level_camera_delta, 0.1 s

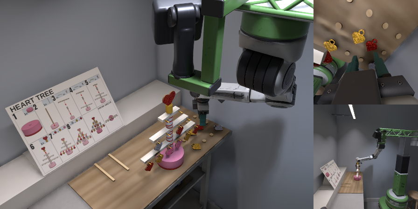R 183 873 1085, 4 100 3, 2 -3 100, 44. Base. Camera 962, -3 58 81, 100 4 0

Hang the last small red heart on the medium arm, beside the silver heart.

R495518523498497489500
